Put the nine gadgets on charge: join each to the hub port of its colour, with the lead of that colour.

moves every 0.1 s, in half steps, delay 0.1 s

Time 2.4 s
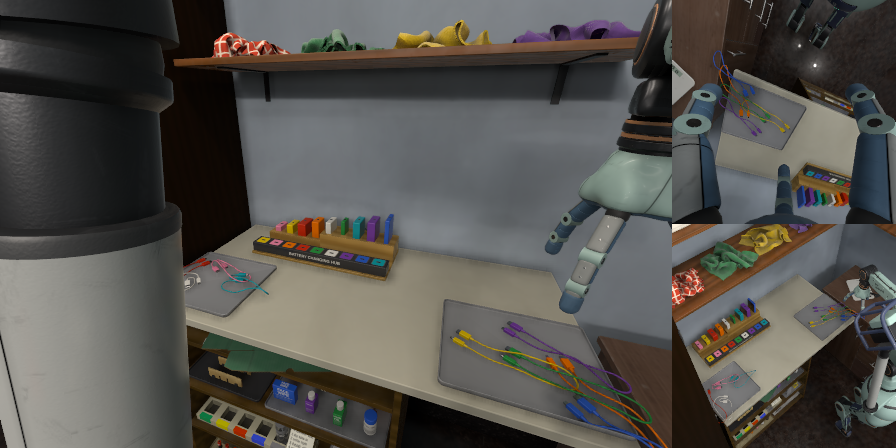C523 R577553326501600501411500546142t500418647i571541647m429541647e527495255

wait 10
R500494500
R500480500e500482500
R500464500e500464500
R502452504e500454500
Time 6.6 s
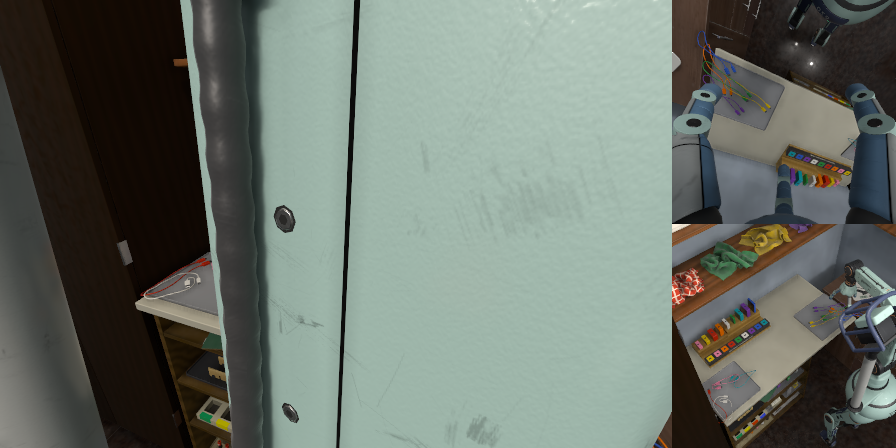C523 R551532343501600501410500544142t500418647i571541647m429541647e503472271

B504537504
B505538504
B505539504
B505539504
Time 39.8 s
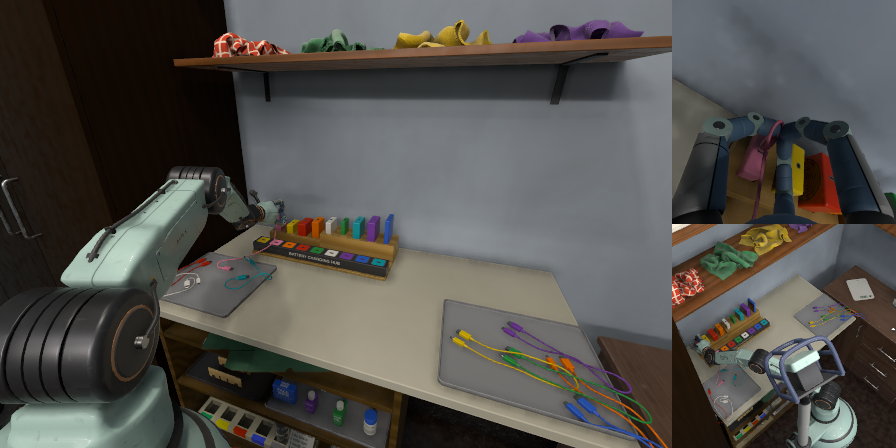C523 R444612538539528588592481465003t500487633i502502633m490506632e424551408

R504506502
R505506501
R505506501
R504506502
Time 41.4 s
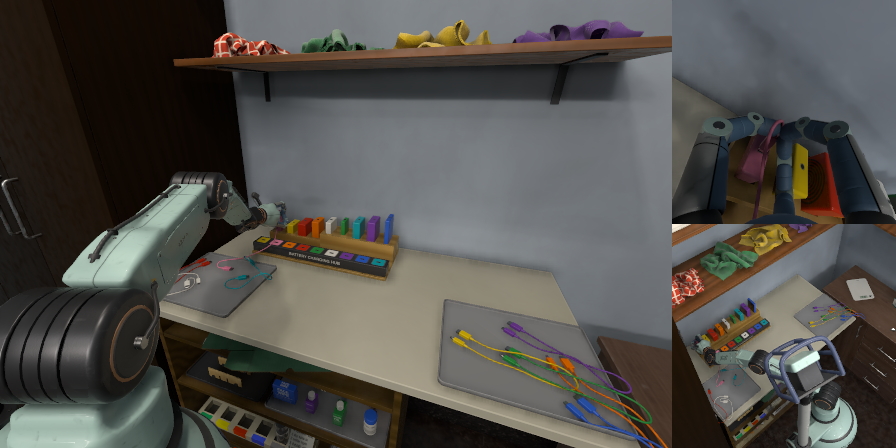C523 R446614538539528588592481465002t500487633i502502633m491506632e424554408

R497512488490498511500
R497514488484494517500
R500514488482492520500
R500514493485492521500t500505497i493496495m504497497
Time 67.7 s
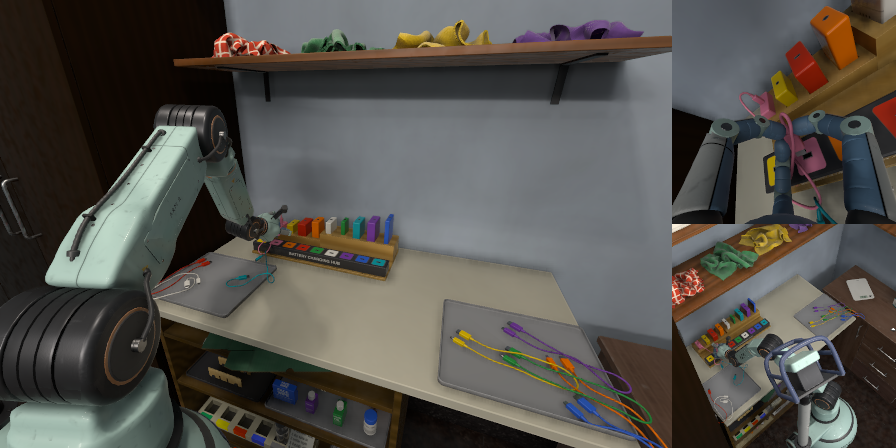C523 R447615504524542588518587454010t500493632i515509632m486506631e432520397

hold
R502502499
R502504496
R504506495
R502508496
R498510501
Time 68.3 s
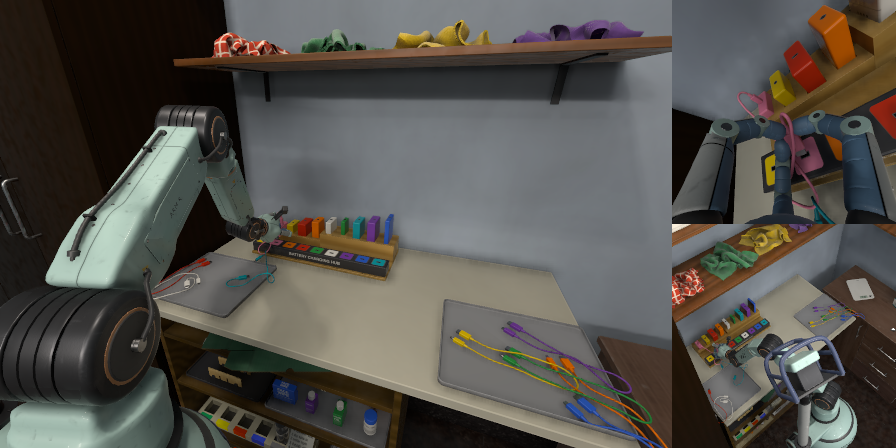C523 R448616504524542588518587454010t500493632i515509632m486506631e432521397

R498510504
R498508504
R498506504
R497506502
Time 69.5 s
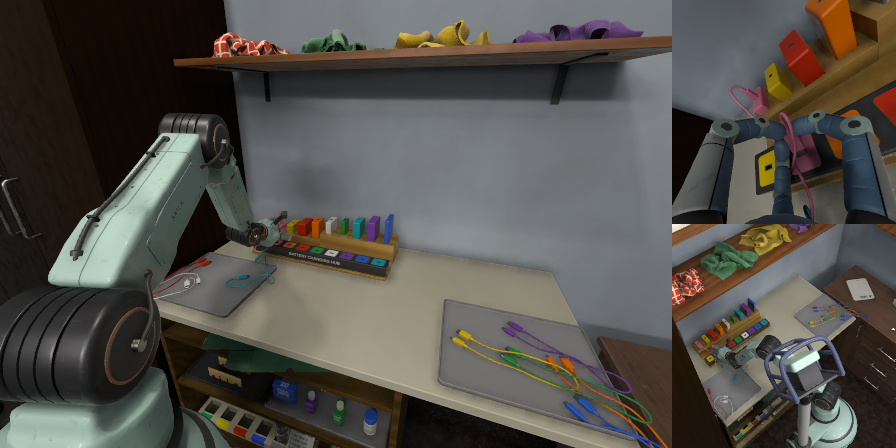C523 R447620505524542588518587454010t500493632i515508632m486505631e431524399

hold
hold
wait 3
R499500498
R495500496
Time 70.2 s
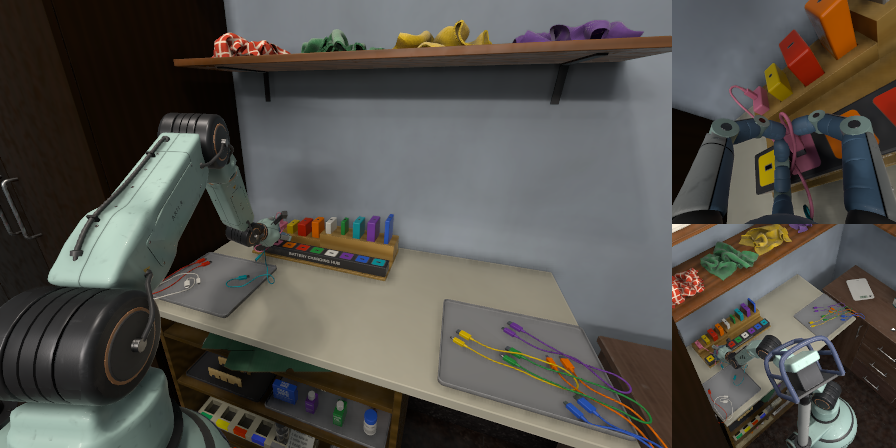C523 R447620505524542588518587454010t500493632i515508632m486505631e432524399

R493500492
R492500491
R492500491
R492502491
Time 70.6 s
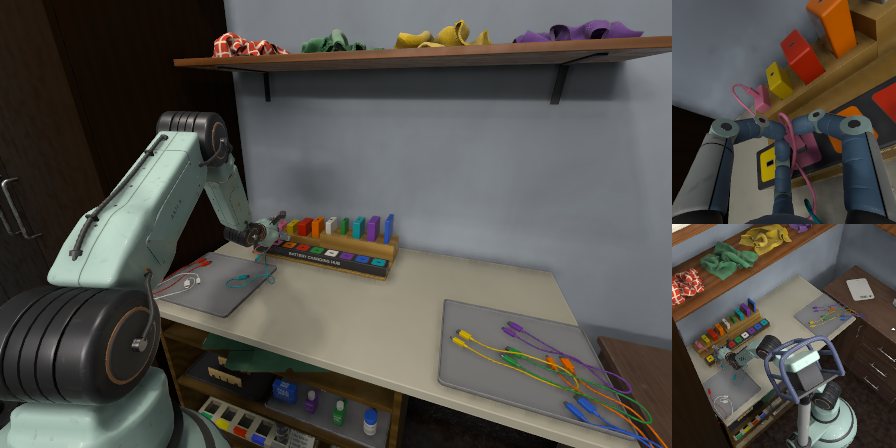C523 R446620503524541588518587454010t500493632i516508633m487506632e431523398

R492502491
R492504491
hold
R499500498
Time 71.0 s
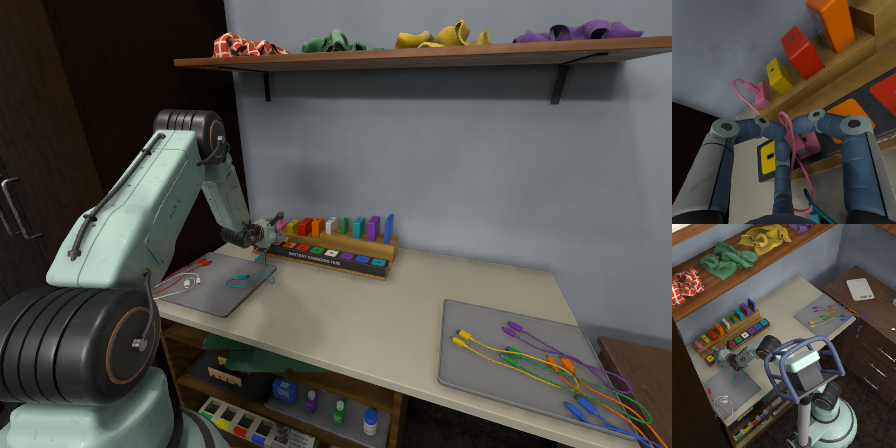C523 R444620502524542588518587454009t500494631i516508633m488505631e430523398

hold
hold
R498504497498500501500
R497506495496500500500
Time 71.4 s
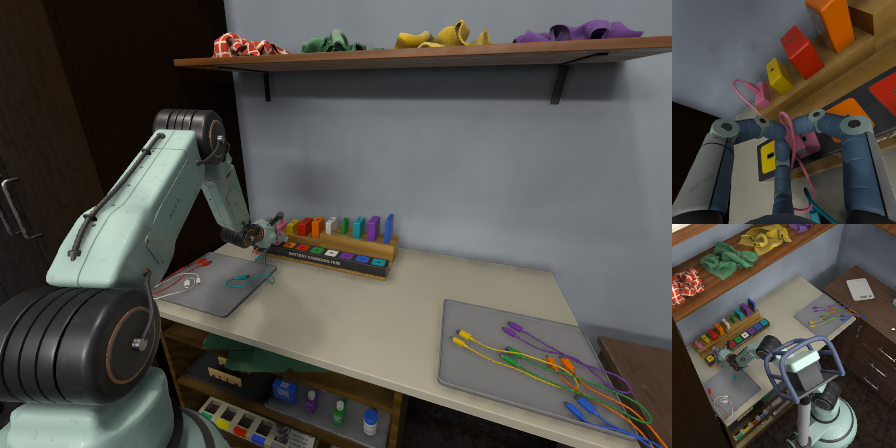C523 R444620502524542588518587454009t500494631i516508633m488505631e430522398

R497506495490500503500
R495504496487498506500
R498504497485498507500i490496495m506499496
R499502498485498507500t500503498i491497496m505499498
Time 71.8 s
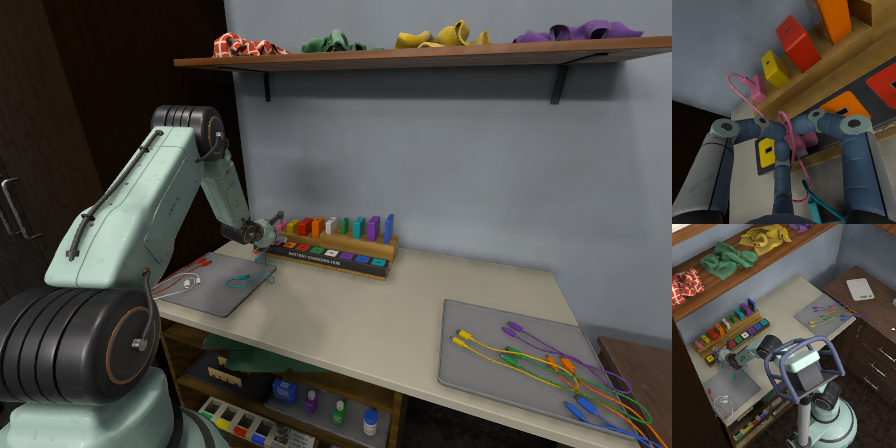C523 R443621501522549584516583447009t500494632i516507632m488505631e430521397

R499502498485496507500
R500502500487496506500
R500500500491498505500
R500500500
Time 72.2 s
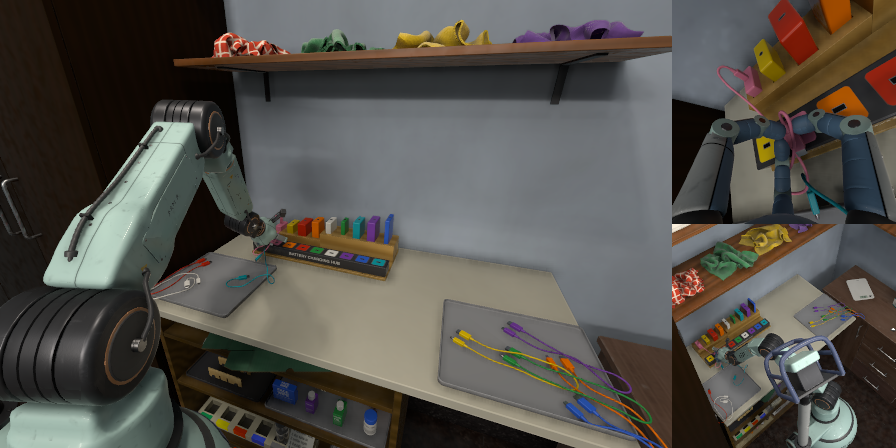C523 R443622500518558579514578439010t500493632i516508633m487505632e431518396

hold
hold
R500498500
R500496500
R497498502
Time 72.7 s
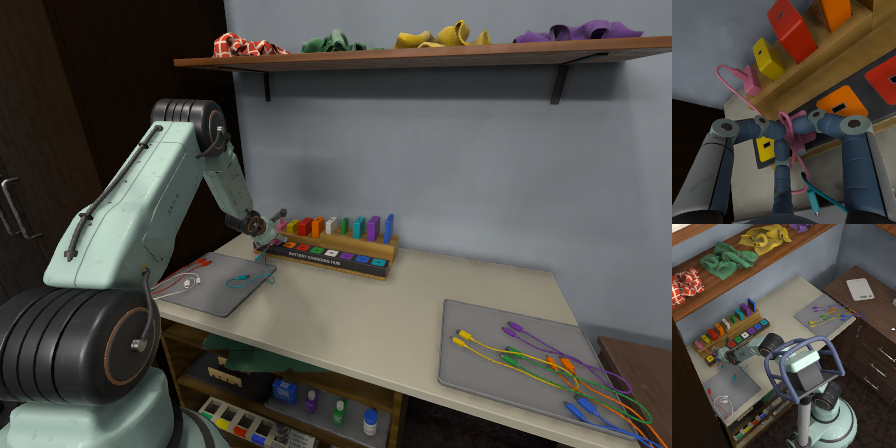C523 R443621500517559579513578439010t500493632i516508633m487505632e432518395

R495500503
R495500503
hold
hold
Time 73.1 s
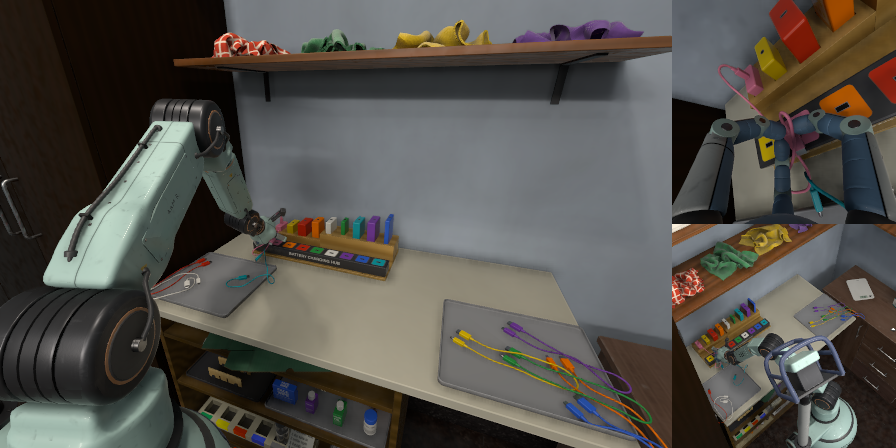C523 R442621501517559579513578439010t500493632i516508633m487505632e431518395

hold
R503500498
R507500496
hold
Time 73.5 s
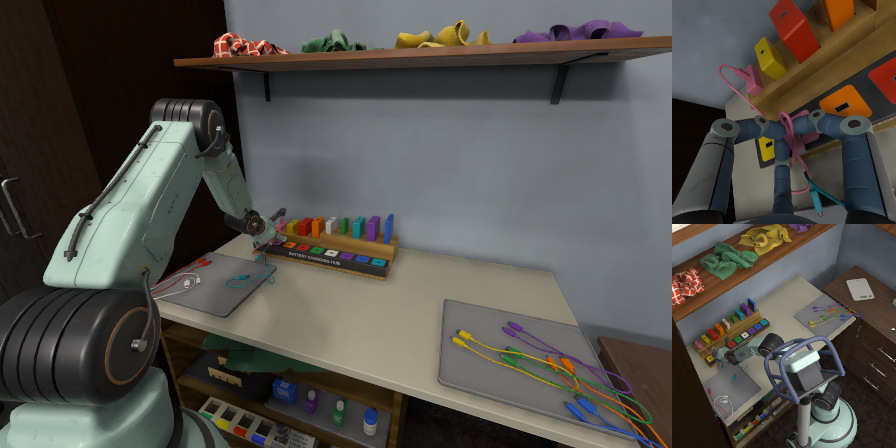C523 R443621500517559579513578439010t500493632i516508633m487505632e431518395

hold
R500500500
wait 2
R500496500
R500492500
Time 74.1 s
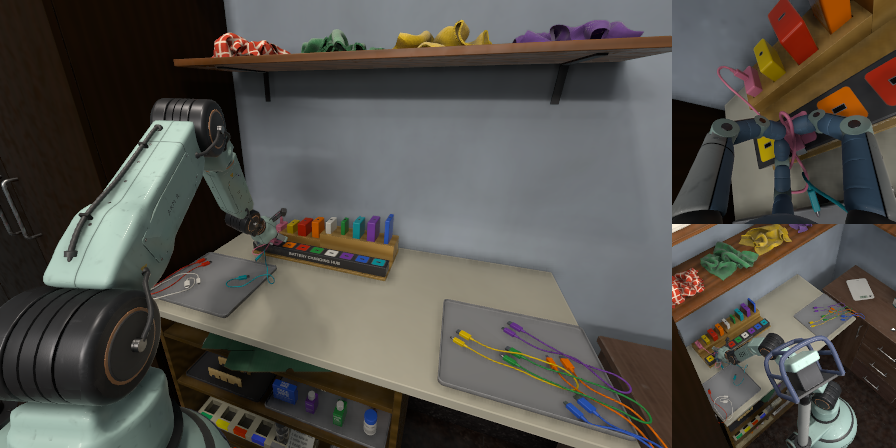C523 R443621500517559579513578439010t500493632i516508633m487505632e432518395

R501484502502500499500
R504476502505500497500
R506470506511502495500
R510466508516504492500
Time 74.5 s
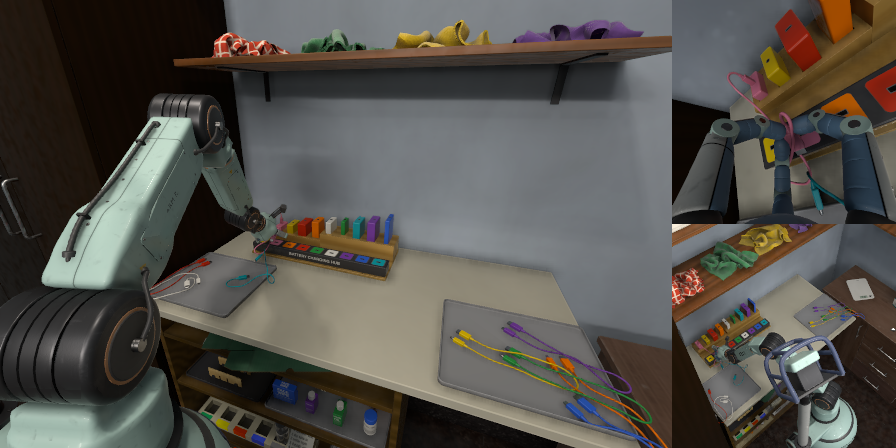C523 R444617501518556581514580441010t500494632i516508633m487505632e432516394

R512466512523506491500
R514468512527506491500
R511476510522504494500t500504497i491495495m507499496
R507484508514502496500
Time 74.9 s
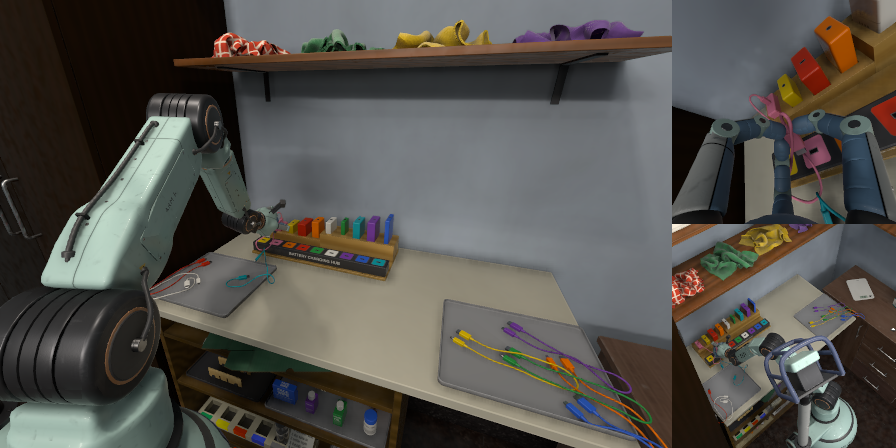C523 R446609503525541588517587455010t500494632i516508633m487505632e431516394

R505492504
R503498501503500498500
hold
hold
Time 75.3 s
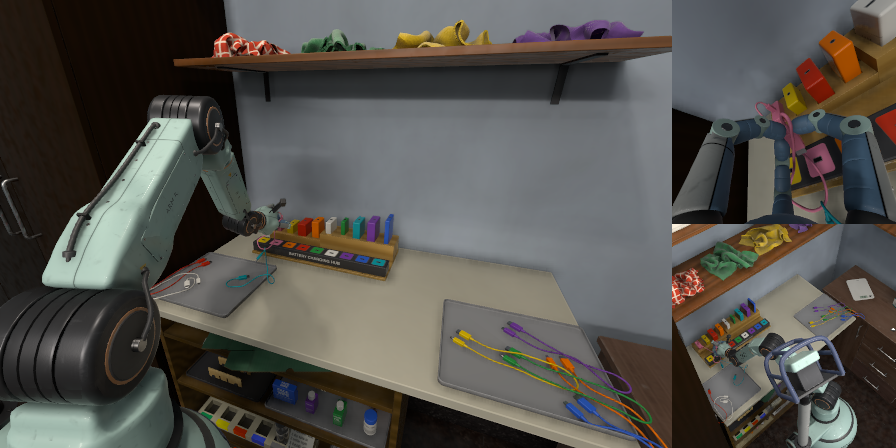C523 R447607504526536590519589459009t500494632i516508633m487505632e431516395

hold
hold
R500506500497500499500
R500514500497502499500
R498524501496502498500
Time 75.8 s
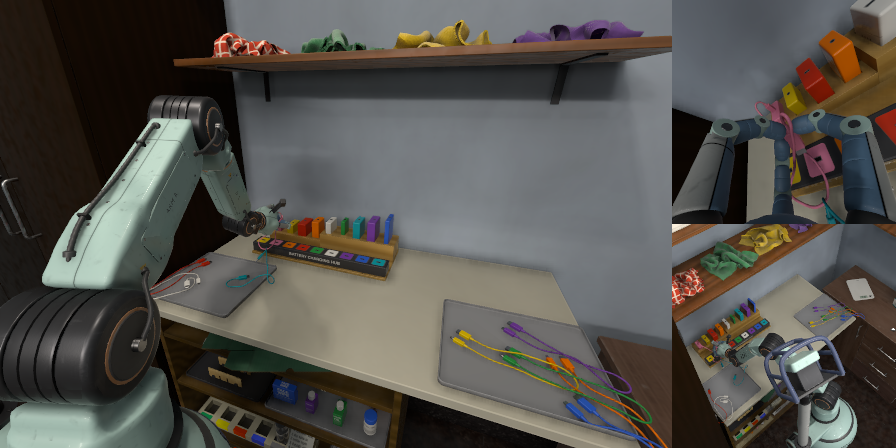C523 R447608504526537589519589458009t500494632i516508633m487505632e431517395

R498532501495502496500
R500526500493502497500
R500520500495502499500
R498510501497500499500
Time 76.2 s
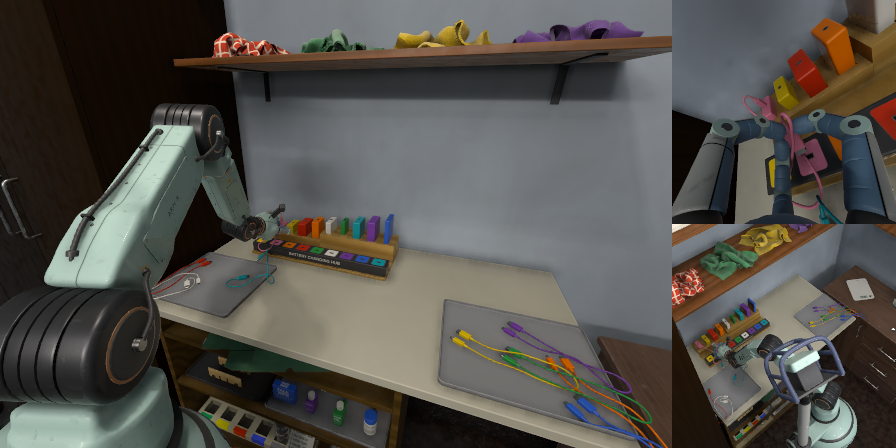C523 R447614504528539588520587455009t500494632i516508633m487505632e430520397

hold
hold
hold
hold
R502500499493496504500
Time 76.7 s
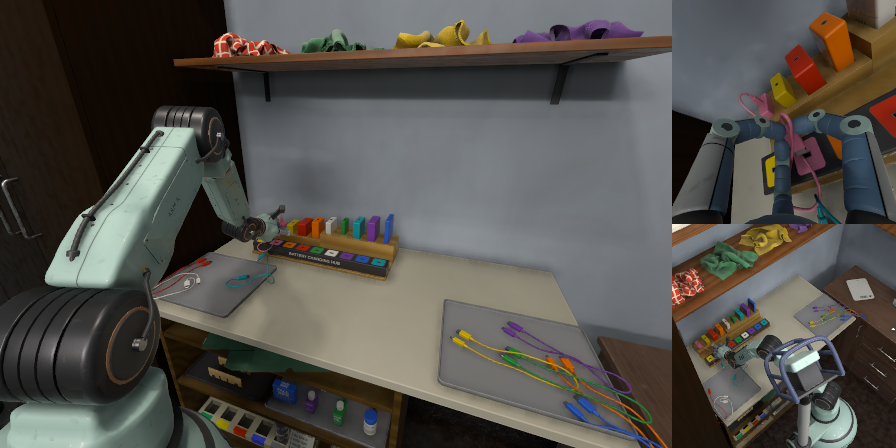C523 R447615504528540587520586454009t500494632i516508633m487505632e430521397

R503502498485492509500
R505502497473488514500
R506506494464484515500
R506504494459482513500
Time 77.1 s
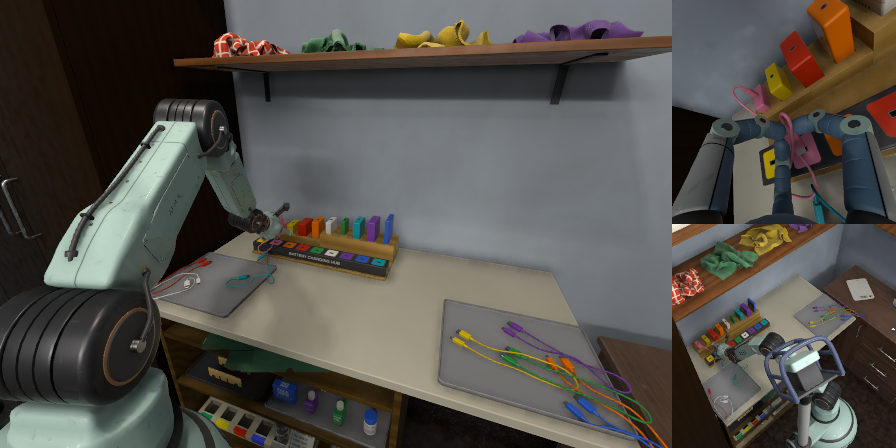C523 R447616503518554582518580443009t500494632i516508633m487505632e433518395

R506506494456480513500t500505497i490495494
R507506496456480513500i489495494m508498495
R507508496455480511500i488494493
R504508495455480506500i490495494
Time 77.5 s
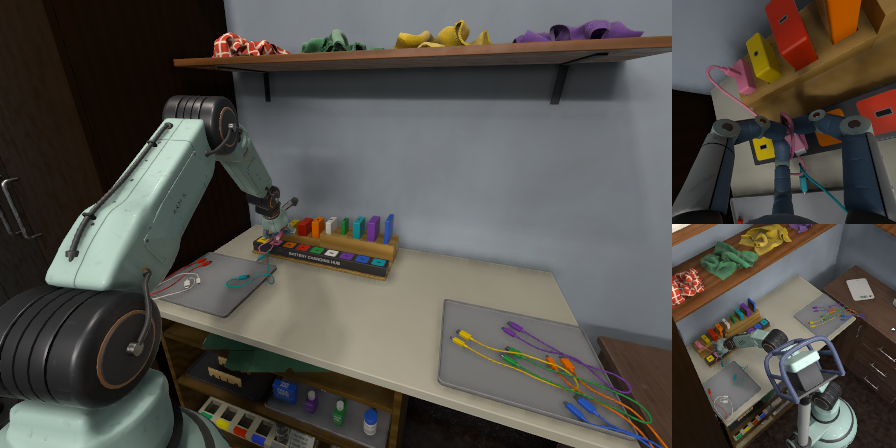C523 R448618502502579562521560423009t500494631i516509633m487505632e438517394

R504508495454480502500t500504498i491495495m507499496
R502508496454484497500t500503498m506499497
R502510496458488493500
R502512496462490488500
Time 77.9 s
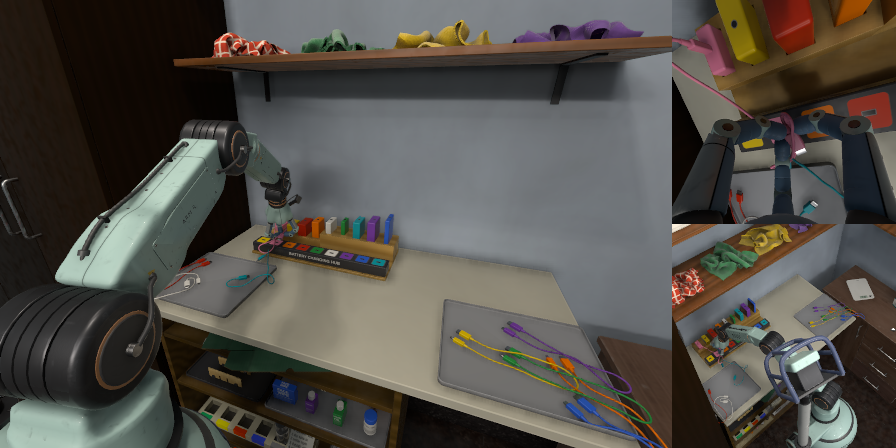C523 R449620500496595532532532411009t500494632i516509633m487505632e440527399

R502512496468494486500
R501514497477498488500t500504497i490495494m508498495
R501514497487500494500t500505497i489494494
R499512498
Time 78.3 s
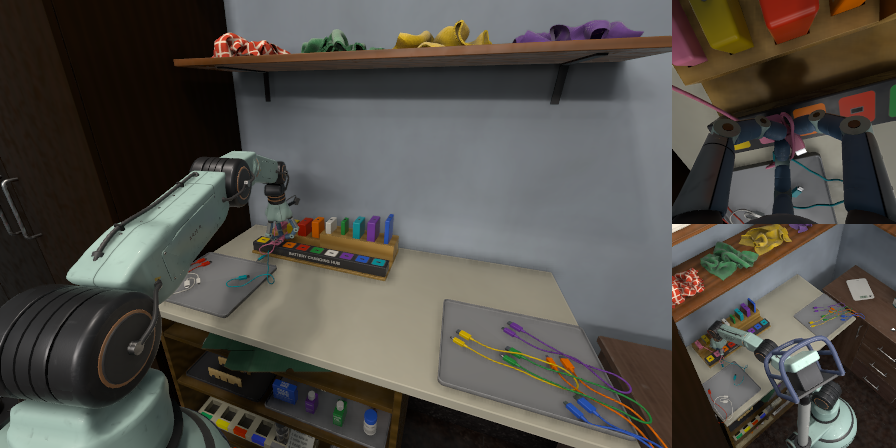C523 R450623499504599511537509408009t500494632i516509633m487505632e438546406

R500508500499500498500i490495495m507498496
R500504500t500503497i491495495m506499496
Rt500503498
hold
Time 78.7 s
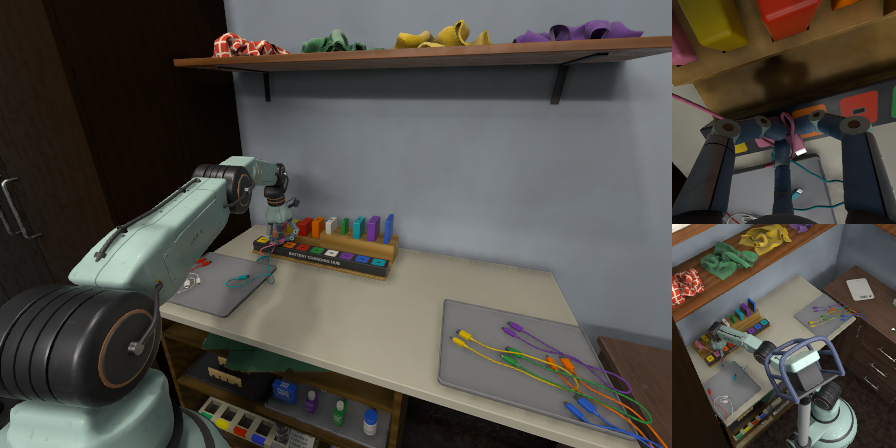C523 R450625499505599510537508407009t500495632i516509633m487505632e437550407

hold
R500502500
R500506500
R500508500
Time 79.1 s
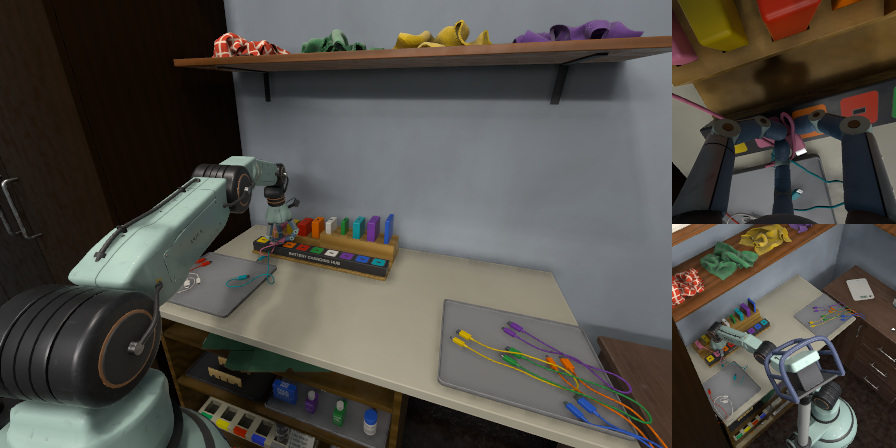C523 R450625499505599510537508407009t500494632i516509633m487505632e437550407

R500506500
R500506500
R500506500
R500508500
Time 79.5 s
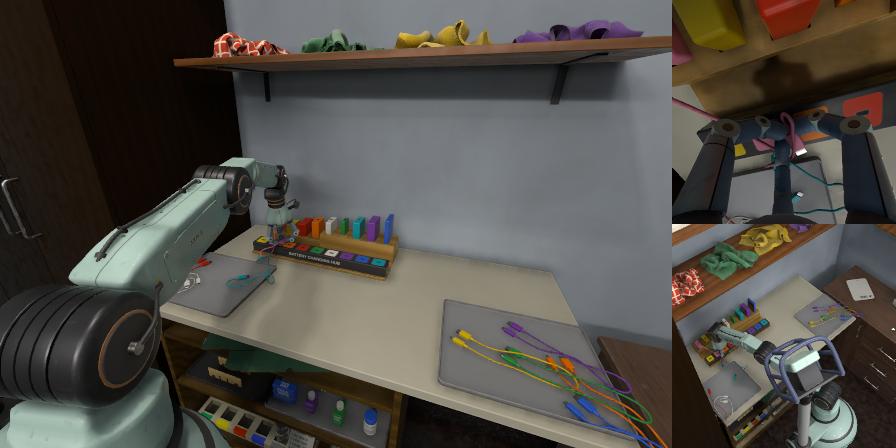C523 R450627499505599510537508407009t500494632i516509633m487505632e438551407

R500506500
R500506500
hold
R500500500t500505497i489494494m508498496
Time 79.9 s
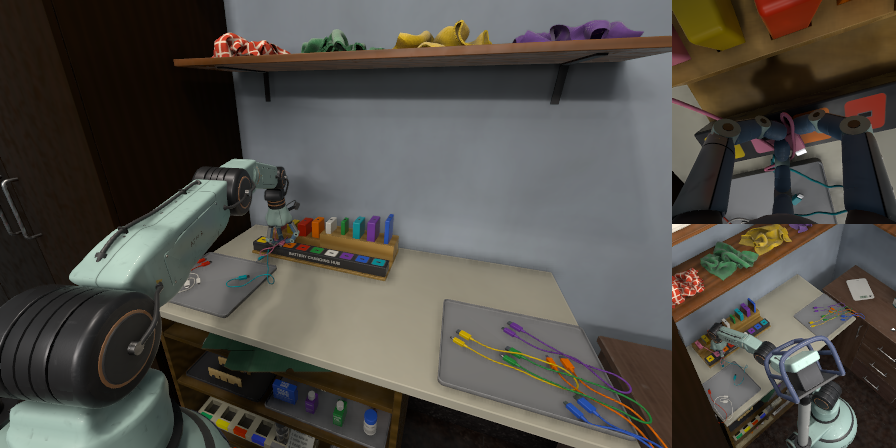C523 R450627499504599510537508407009t500494632i516508633m487505632e438551407

hold
hold
Rm508498495
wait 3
Rt500499498i492496495m505500497
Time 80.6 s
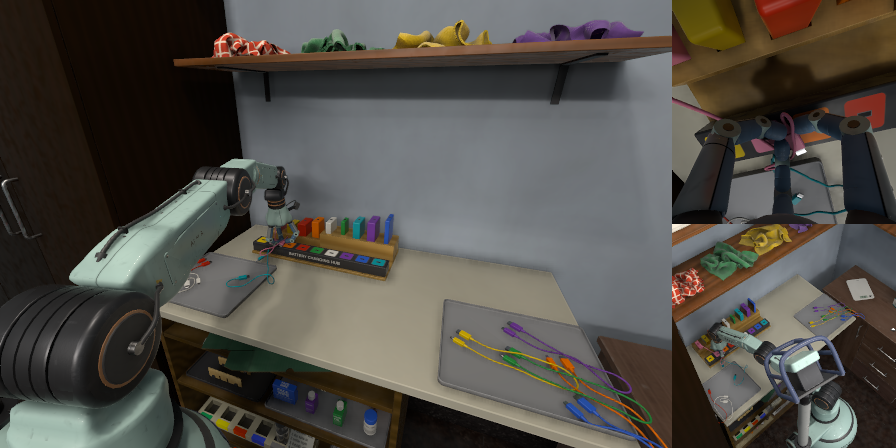C523 R450627499504599510537508407009t500495632i516508633m487505632e438551407

Rt500491500i498499498m499503499
Rt500486501i501501499m496505501
Rt500487502i501502499m496506501
Rt500492501i501503500m496505501
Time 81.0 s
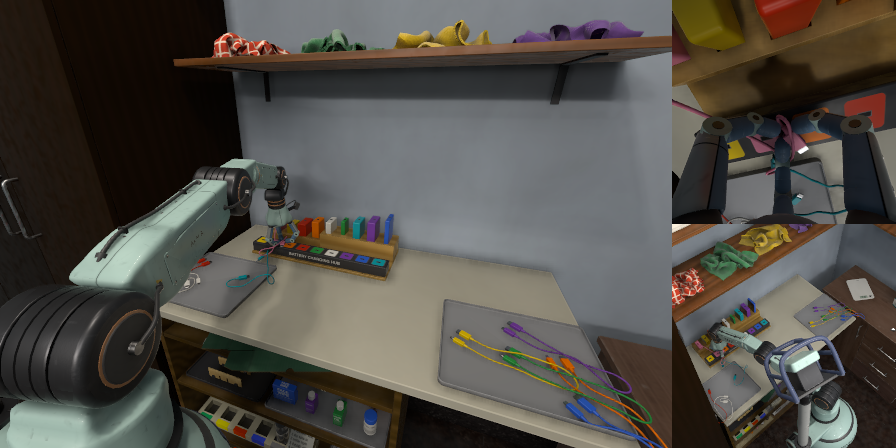C523 R450627499504599510537508407018t500484632i517508633m485507632e438551407

Rt500498500
Ri500501500m497503501
Rm497503502
Ri500499500
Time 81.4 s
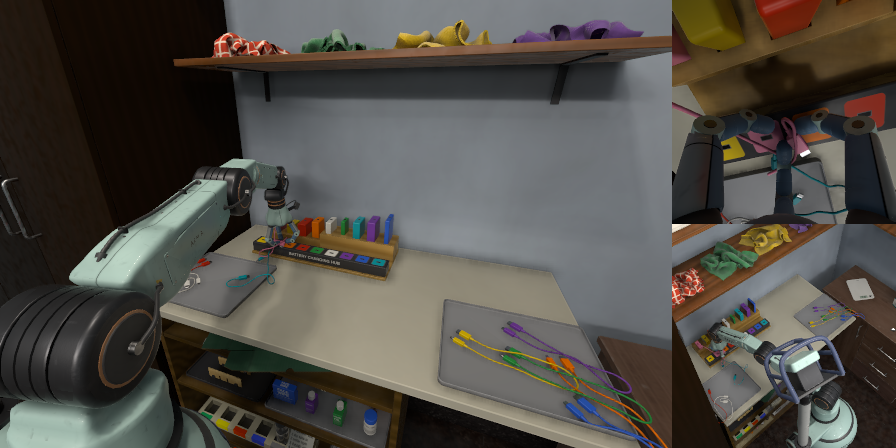C523 R450627499504599510537508407024t500480633i517511632m483510632e438551407

hold
hold
R499502503
R500502504m498501502
R500502504
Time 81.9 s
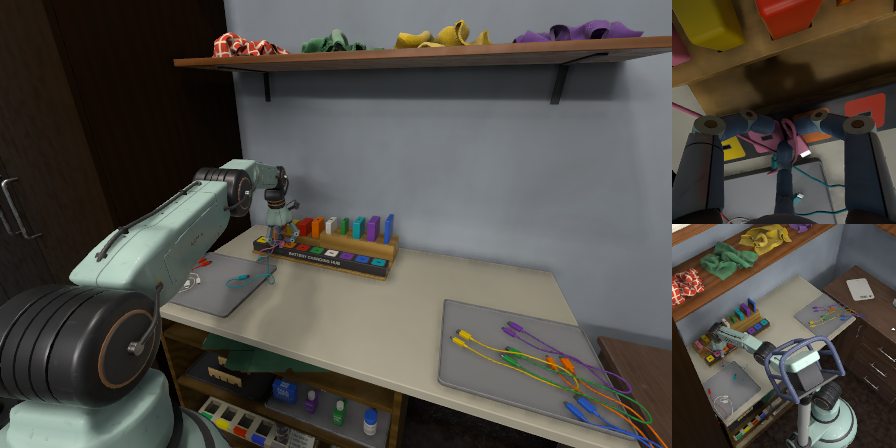C523 R450627499504599510537508407024t500480633i517510632m483511632e438552407

Rm498500502
hold
Rm499499502
Rt500505500i496498500m503497501
Rm504497500
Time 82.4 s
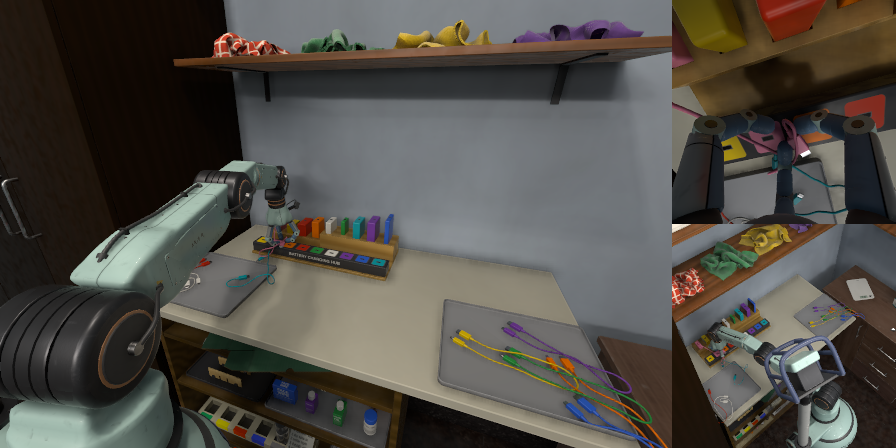C523 R450627499504599510537508407025t500480633i517510632m482512633e438553407

Ri496498500m504497500
Rt500504500i496497500m504497500
Rt500504500i500500499m499500500
Rt500504500i500501499m499500500
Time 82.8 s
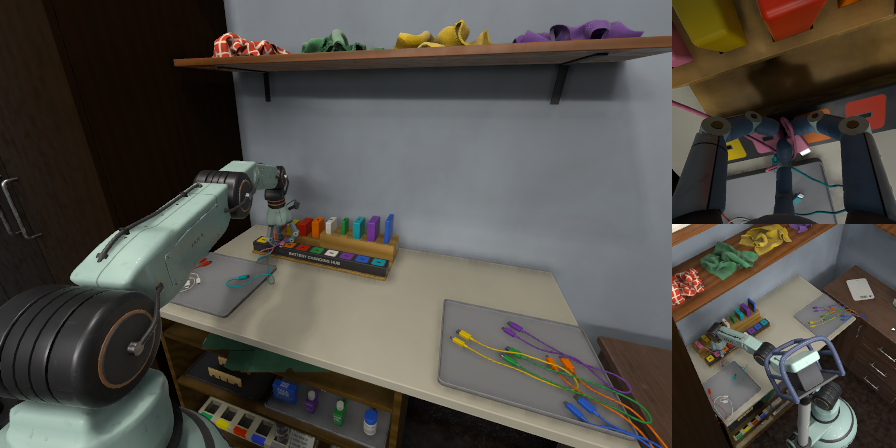C523 R450627499504599510537508407016t500485633i514508633m485509633e437553407

Rt500504500
Rt500504500
Rt500504500
Rt500505500
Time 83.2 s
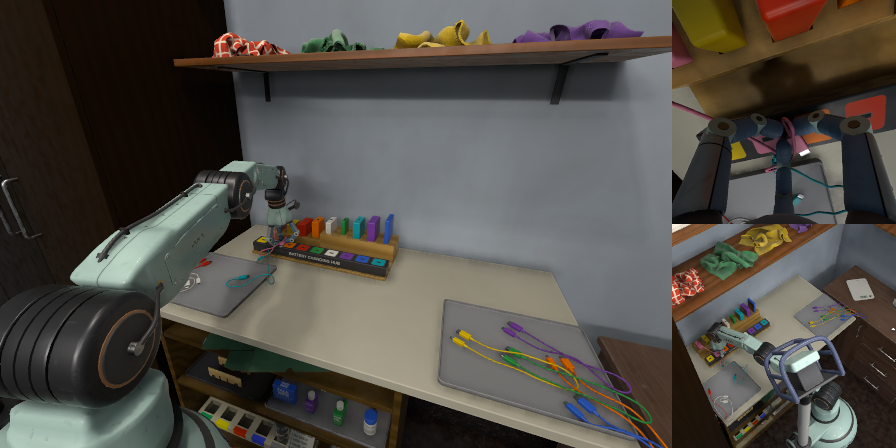C523 R450627499504599510537508407013t500491633i515509632m485509632e438553407

Rt500505500
Rt500505500
Rt500505500
Rt500502498i496497498m504498498
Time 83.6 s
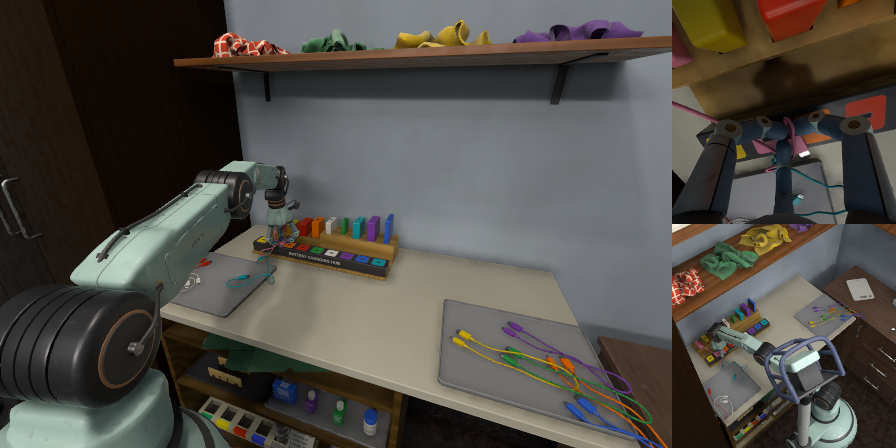C523 R450627499504599510537508407010t500496633i515509632m485509632e438553407

Rt500504496i492495496m508496496
Rt500505495i490494494m510494495
Rt500503498i494496497m506497498
R501498502t500503498
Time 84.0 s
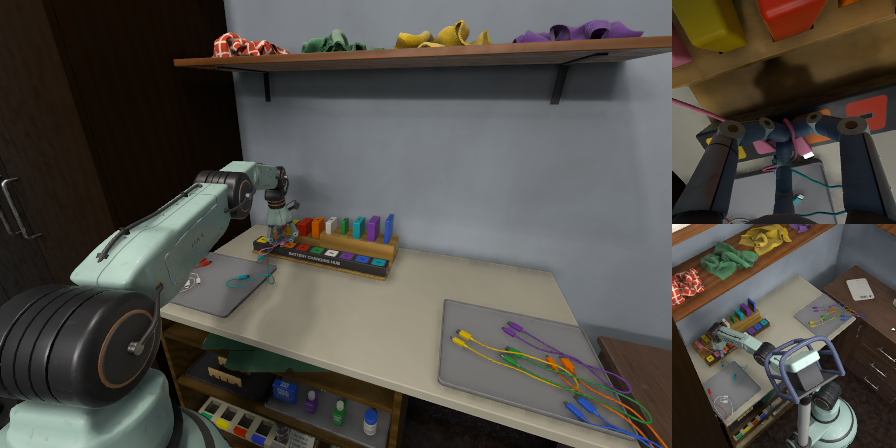C523 R450627499504599510537508407004t500499631i513507632m488507630e437553407

R501494502i494496497m504498498
R500488500t500504497i493496496
R500482500
R498474501t500505497m505498497
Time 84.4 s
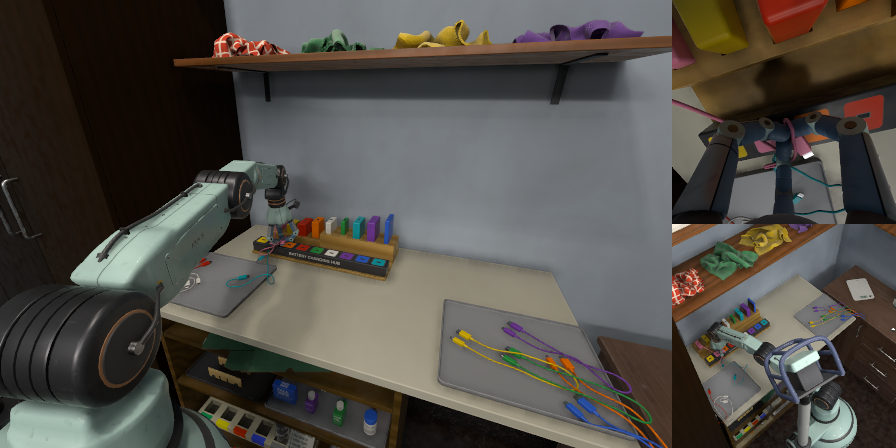C523 R450626499505599510537508407003t500498632i513507632m489506631e438553407

R498468501
R500466500
R502470499i492495495m506497497
R500484500
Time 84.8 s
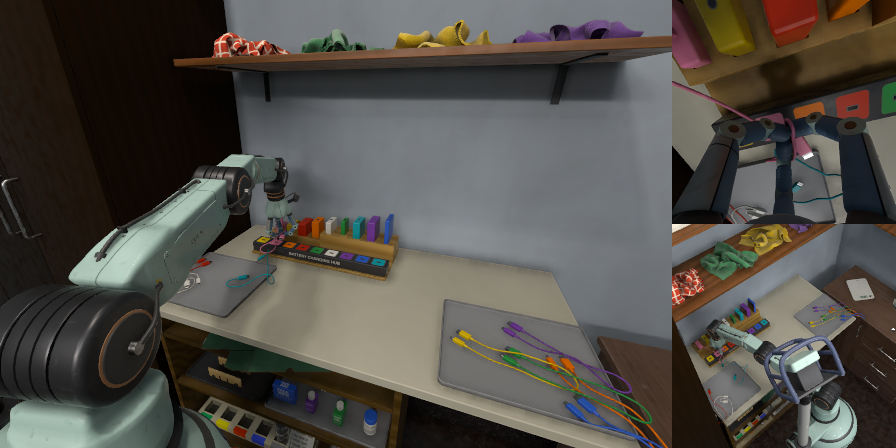C523 R450620499505599510537508407003t500499632i512508632m489506631e437550407

R500496500
Rt500505496
Rt500506496m506497496
Ri491495494
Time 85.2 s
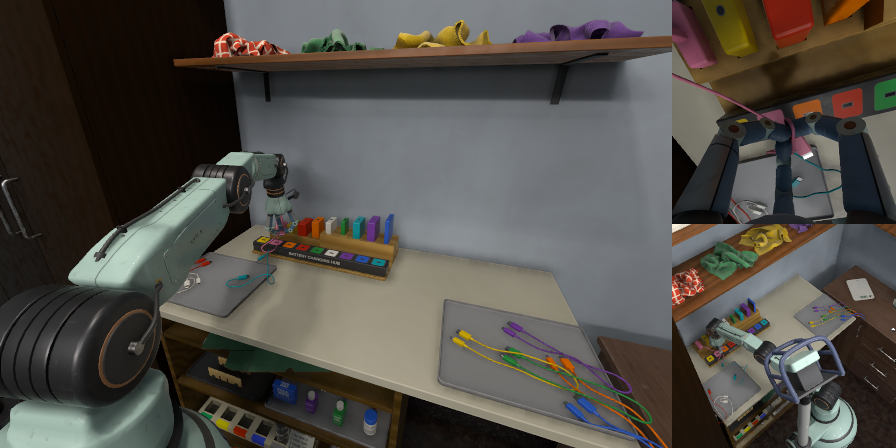C523 R450617499505599510537508407003t500499632i512507632m489506631e437550407

Rm507497496
Ri491494494m507496496
R499498498
R498496497501500502500t500506495i490494493
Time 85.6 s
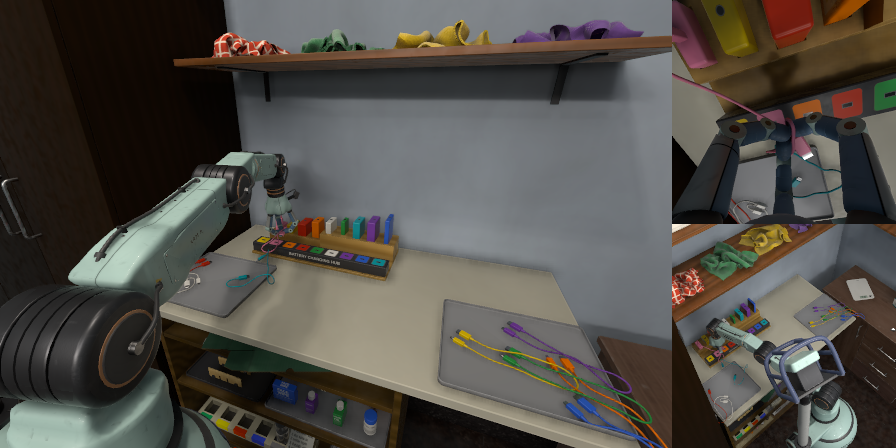C523 R450617499505599510537508407002t500499632i512508633m490506631e437550407

R495492496505500504500t500504497i493496496m504498498
R495488496508500505500t500503498i495496497m503499499
R493484492513500506500
R490482487517502509500
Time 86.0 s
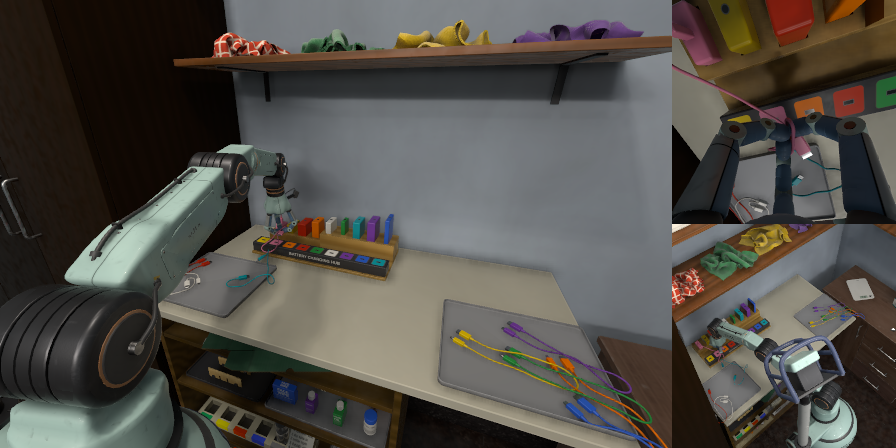C523 R449616499502599513537512408002t500499633i512508633m489506631e438542405

R488476484523504507500i494496496
R487474482527506507500
R485472479534508505500t500504497
R484472477537510503500
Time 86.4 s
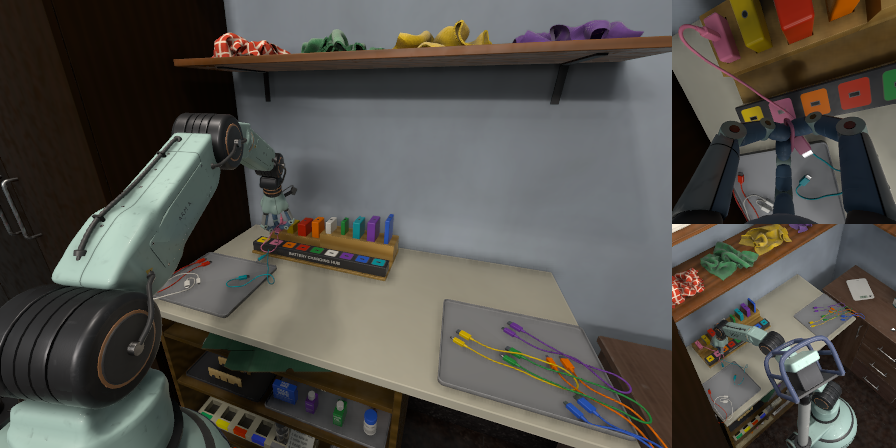C523 R446611496498595530533529410003t500499633i513507633m489506632e438522397

R483472480540512501500
R485474486542514500500
R488480491543514497500
R493486500544514495500
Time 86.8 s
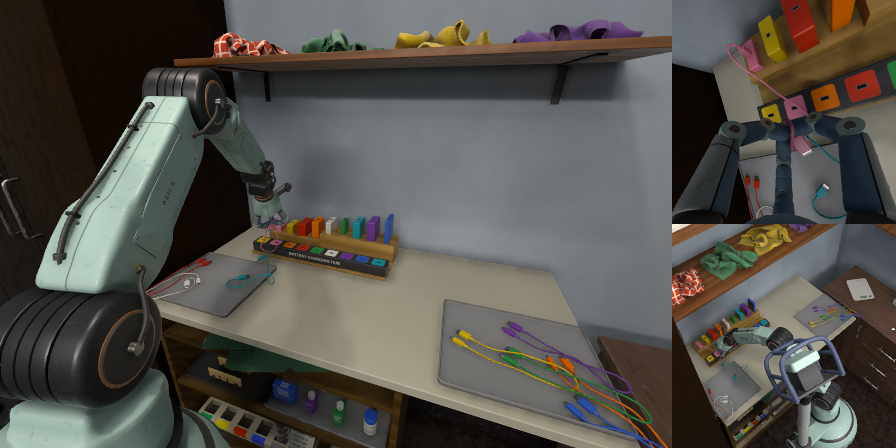C523 R443605493500582558525556421003t500499633i513507633m489506632e436505386

R498492508544516495500
R502496515545516494500
R505502520544516492500
R508506525541514491500
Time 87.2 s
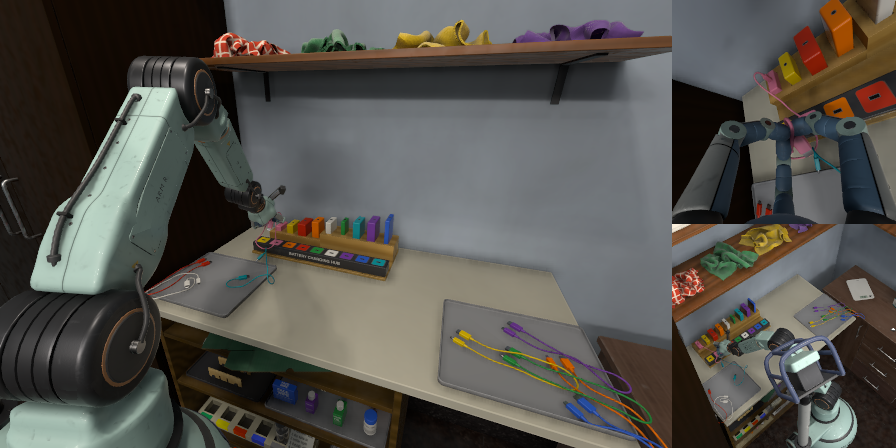C523 R443602495511559580520578440003t500499633i513507633m489506632e433503384

R509508527539514491500
R508508525534512491500
R508508521527510491500
R506506517523510491500
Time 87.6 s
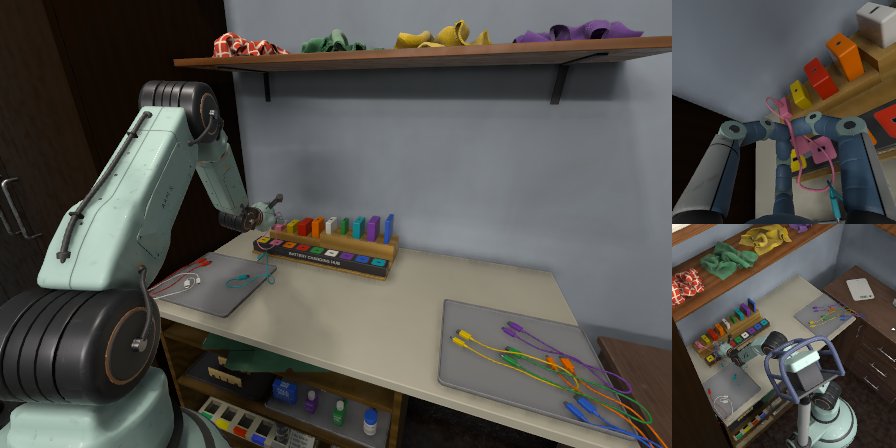C523 R445603501522533592520590462003t500499633i513507633m489506632e431512392

R503504512517508494500
R502504508510504497500
R502502503505502497500
hold
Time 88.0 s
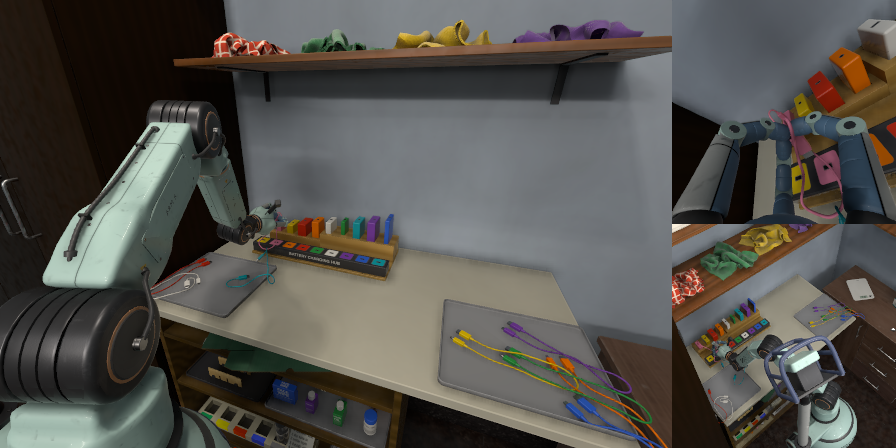C523 R446603503529521594523593473003t500499633i513507633m489506632e429519396

hold
R500506500
R500512500499502503500
R501520502498504504500
